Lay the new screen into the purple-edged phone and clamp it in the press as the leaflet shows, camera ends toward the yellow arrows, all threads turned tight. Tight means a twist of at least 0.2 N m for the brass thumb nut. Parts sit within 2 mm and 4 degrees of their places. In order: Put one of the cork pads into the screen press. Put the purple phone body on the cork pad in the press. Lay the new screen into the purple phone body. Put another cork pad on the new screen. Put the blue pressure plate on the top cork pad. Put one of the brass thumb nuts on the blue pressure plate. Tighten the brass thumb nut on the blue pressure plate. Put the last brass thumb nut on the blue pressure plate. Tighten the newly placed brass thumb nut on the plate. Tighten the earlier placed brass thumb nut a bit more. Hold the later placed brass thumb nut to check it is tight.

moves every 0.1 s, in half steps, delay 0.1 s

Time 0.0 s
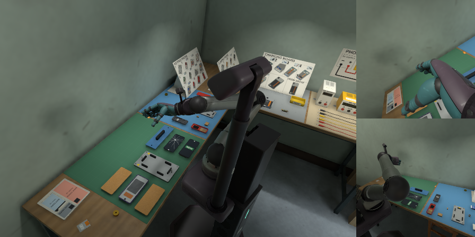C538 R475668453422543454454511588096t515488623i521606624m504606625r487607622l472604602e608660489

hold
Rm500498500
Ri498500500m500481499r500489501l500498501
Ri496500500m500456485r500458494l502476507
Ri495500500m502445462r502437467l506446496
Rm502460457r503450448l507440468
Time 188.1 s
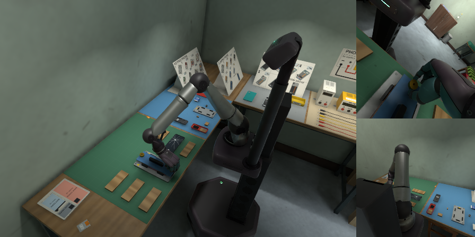C538 R504745442500600500593500463013t515527625i515566626m507544574r490540566l479539559e534638487

R503500501500528500500t500505500i500499500
R503500501500570500500t500506498i501493498r500500499
R503500501500608500500t501512496i502487496m500500497r500500497l500500498e546462531
R503498501500628500500t502517494i502482494l501500497
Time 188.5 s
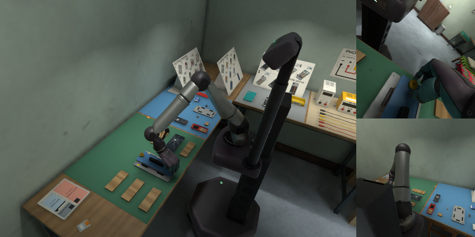C538 R504745442500600500578500437011t514528624i516564625m507544573r490540565l479539559e537635490

R501498502498632501500t504517495i502484495m500500497r500500497
R501496502498626501500t504518495i502484495m500500497r500500497l501501498
R501496502498618501500m500500497r500500497l500500498e569456511
R503498501498608501500t505519495m500500497r500500497l500500498
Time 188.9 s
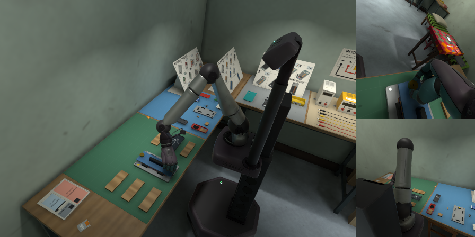C538 R504745442500600500517500401010t513528624i515562625m507544569r490540561l479540555e548627494

R502498503498600501500
R504498502498592501500t505518495i502486495m500500497r500501497l500501498
R504498502500586500500
R503498501500578500500t505519494m500500497l500501498
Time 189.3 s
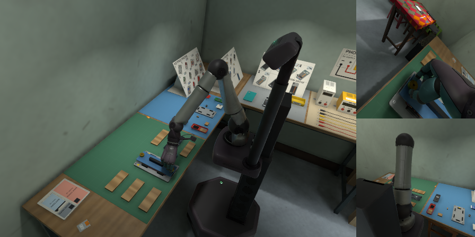C538 R504745442499600499469499405010t513528624i515562625m507544566r491540558l479540553e555623495

R504498502500560500500t506519494m500500497r499501498l500501498
R505498501500536500500
hold
Rm500501499r500502499
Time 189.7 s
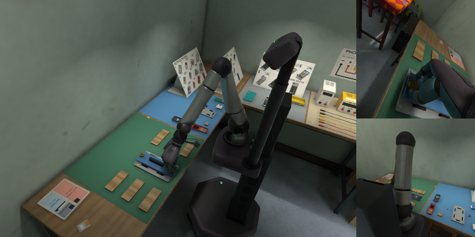C538 R504745442500600500440500420010t513529624i515563625m507544563r490541556l478541551e559621496

hold
hold
hold
hold
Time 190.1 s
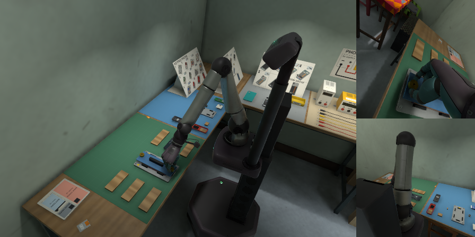C538 R504745442500600500439500420010t513529624i515563625m507545562r490543556l478542551e559621497

Rt507517495
hold
hold
hold
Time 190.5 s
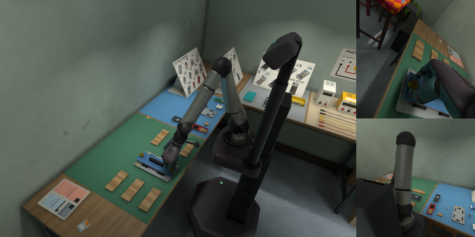C538 R504745442500600500439500420010t514529624i515563625m507545562r490543556l478542551e559621497

hold
hold
hold
hold
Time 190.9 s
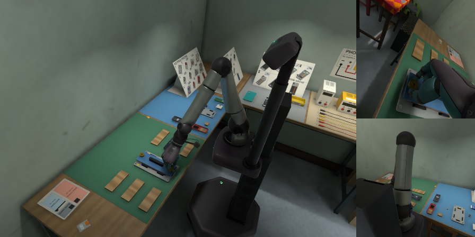C538 R504745442500600500439500420010t515529624i515563625m507545562r490543556l478542551e559621497

hold
hold
hold
hold
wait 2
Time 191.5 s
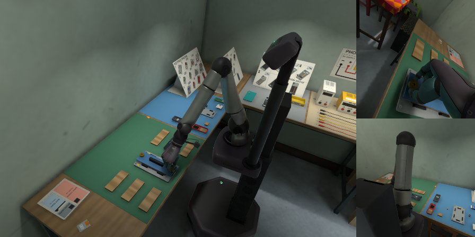C538 R504745442500600500439500421010t515529624i515563625m507545562r490543556l478542551e559621497

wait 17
R503498501500500500500
hold
hold
hold
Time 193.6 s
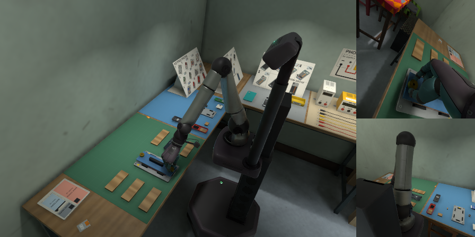C538 R504745442500600500439500421010t516529624i515563625m507545562r490543556l478542551e559621497

R503498501
hold
hold
hold
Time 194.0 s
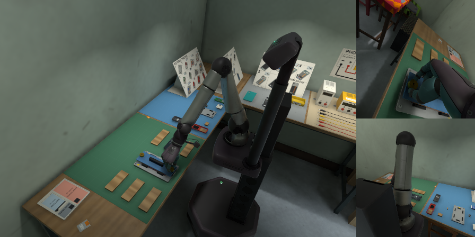C538 R504745443500600500439500421010t516529624i515563625m507545562r490543556l478542551e559621497

hold
R504498500t503509498i501492498
R505498497500498500500t499500500i500499500
Rt500498500i500502500
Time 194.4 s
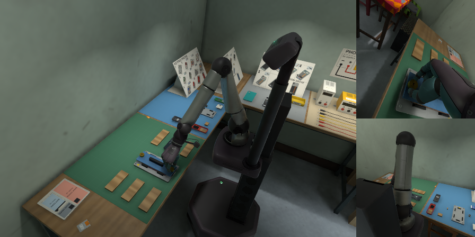C538 R504745442500600500439500420012t516528624i515564626m507545562r490543556l478542551e559621496

R503498498500496500500t500496500i500504500
R504498500500488500500t501495500i500506500m500500502r500499502l500499501
R503498501500482500500t500495500m500498507r500498506l501497503
R502498503500476500500t500498500m499498507r500498506l501498505
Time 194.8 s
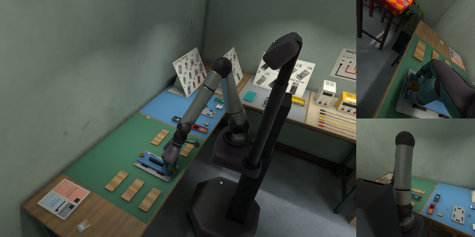C538 R504745442500600500444500417019t516523624i515570626m507544565r490542558l478540552e559621495

R501498502500472500500m499499507r500497504
Rm500500502r500500504l500500502
R503498501500488500500m500500502r500501503l500500502
Rt499500500m500500502r500501503
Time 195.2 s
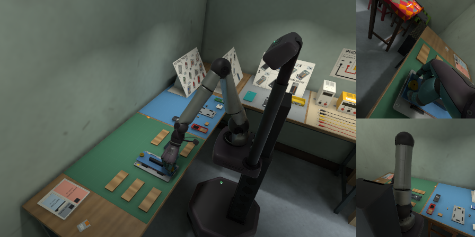C538 R504745442500600500454500411020t516522624i515571626m506543571r490540564l479539556e558622495

Rl500500502
Rm500500502l500500502
Rm500501502r500500501
Rt500505500i500493500
R501500502498502501500
Ri500493500
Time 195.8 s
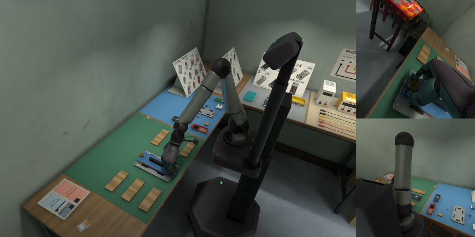C538 R504745442500600500455500411016t515525624i515568626m506544574r490540566l478539559e558622495

R504500502498504501500t500504500i501493500
R503498501t500505499i501493498
R503498501500504500500t501517495i503481493m500500497r500500497l501500498
R503498501500512500500t503528490i505471487
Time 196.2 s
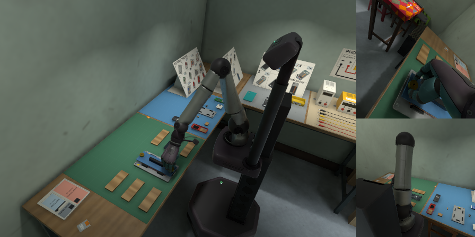C538 R504745442500600499453499411012t515527624i515564626m506544574r490540566l478539559e558622496

R503498501500530500500t503531488i506469485m500500497r500500497l501501497
R503498501500540500500t503531487i506468485m500500497r500500497
R503498501500536500500m500500497r500500497l500500498
R504500502500526500500m500500497r500500497l500500498
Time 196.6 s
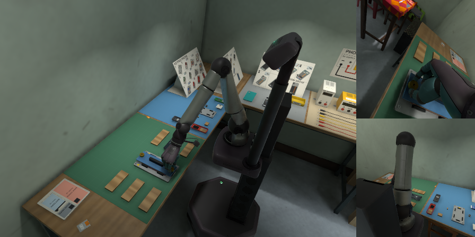C538 R504745442500600499440499420010t513529624i516562625m507544570r490541562l479540556e559622498

R502500503500520500500t507531488m500500497r500500497l500500498e483520563
R504498502500518500500e477530580
R502498503500516500500m500500497r500501497l500501498e476534583
R502496503500516500500
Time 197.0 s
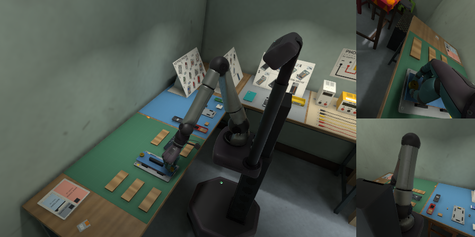C538 R504745442500600499432499427009t511529624i516562625m507544567r490540559l479540554e557624505

R502498503500516500500t509531488m500500497l500501498
R502498503500516500500m500501498r499501499
R502498503500518500500
R504498502500524500500
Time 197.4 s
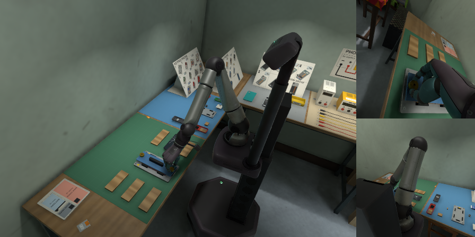C538 R504745442500600499425500434009t512529624i516562625m507545563r490542557l478541551e554629515

R503498501501534502500t510531488m500500499r500501499l500501499e482518517
R503498501500556500500
R503498501500586500500
R503498501500602500500
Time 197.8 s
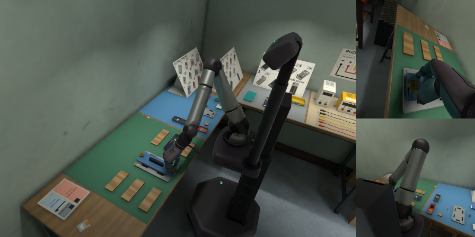C538 R504745442500600500412500453010t513529624i516562625m507545562r490543556l478542550e550631515

R503498501501600502500e456506436
R504498500501586502500
R504498500501572502500
R504498500500562500500
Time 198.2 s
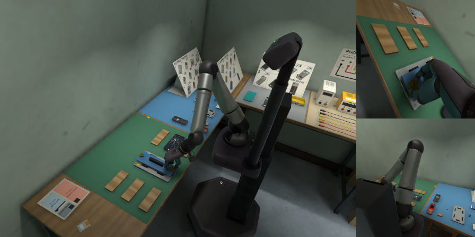C538 R504745442500600499400500504010t513529624i516562625m507545562r490543556l478542550e544632506

R504498500500558500500t510531487i505469486
R504498500500556500500
R504498500500556500500
R502498499500556500500
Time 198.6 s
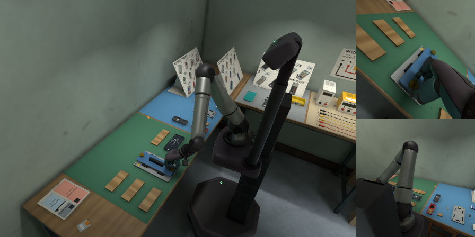C538 R504745442500600499407500537009t513530624i517563626m507545562r490543556l478542550e540634499

R502498499500556500500
R502498499500556500500
R502498499500556500500t511531487
R502498499500558500500
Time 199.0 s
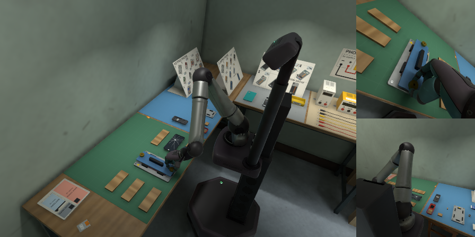C538 R504745442500600499423500564009t513529624i517562626m507545562r490543556l478542550e536636493

R502498499500558500500
R502498499500560500500
R502498499500560500500
R502498499500562500500
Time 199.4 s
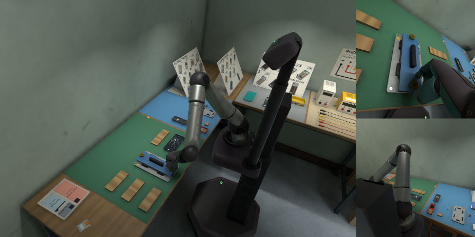C538 R504745442499600499448500585009t513529624i517562626m507545562r490543556l478542550e533639488

R503498501499562498500t513531487
R503498501499552498500
hold
R504498500500516500500t515531487
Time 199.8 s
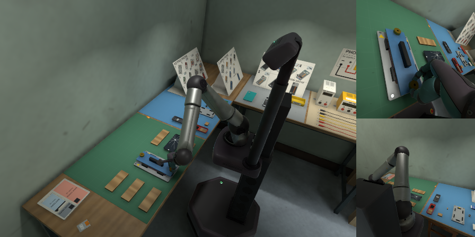C538 R504745442500600499477501597009t512530624i517562626m507545562r490543556l478542550e530642486

hold
hold
R502498499t515532486
hold
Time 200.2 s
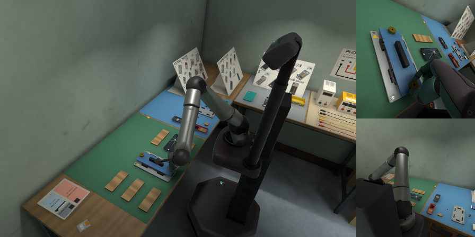C538 R504745442499600500480500598009t513529624i517562626m507545562r490543556l478542550e530642485

hold
Rt515532486
hold
hold
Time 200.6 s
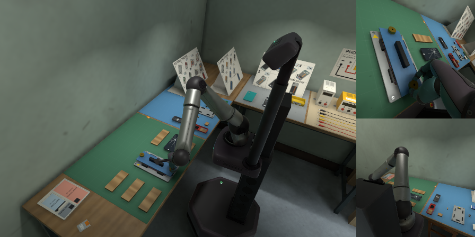C538 R504745442500600500481500598009t514529624i517563626m507545562r490543556l478542550e530642485

Rt512528489i503473488
Rt506512497i501488496
Rt499499500i500501500
Rt500497500i500503500
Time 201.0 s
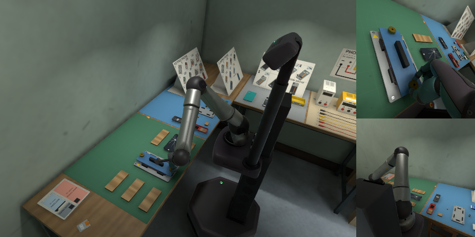C538 R504745442500600500481500598011t513529624i517564626m507545562r490543556l478542550e530642485

Rt500495500i500504500
R503498501t501491500i499508499m500499504r500500503l500498503
Rt501494500i498508499m500499506r500499504l500499503
Rt501497500i498504499m500500507r500498507l501498506
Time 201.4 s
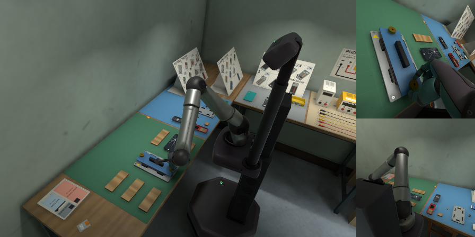C538 R504745442500600499481501598022t514521624i516572625m507544566r490542558l478541553e530642485

Ri499500500m500500506l501499503
Rm500500505r500500504
Rm500499504r500500502l500500502
Rr500500502
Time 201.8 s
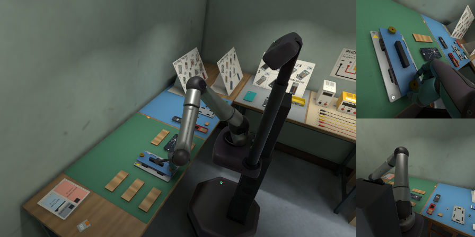C538 R504745442500600499481501598022t514521624i515572625m507543573r490541564l478540557e530642485

R503496501
R503480501r500500502l500500502e504496507
R503458501
R503456501
Rl501500501
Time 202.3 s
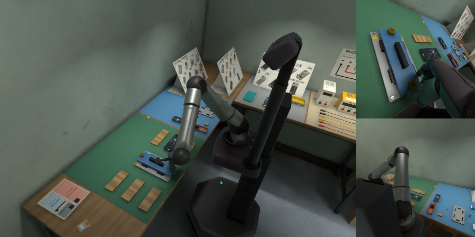C538 R504742442500600499481501598022t514521624i515572625m507543574r490541566l478539559e531641486

hold
hold
hold
R467492524500470500500
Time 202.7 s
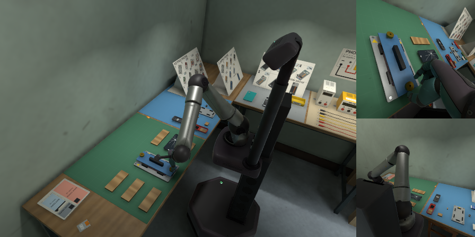C538 R504739442500600499481501598022t514521624i515572625m507543574r490541567l479539560e532640487

R431488545500440500500
R403486561500414500500
R393488567501404502500
R390492566501400502500
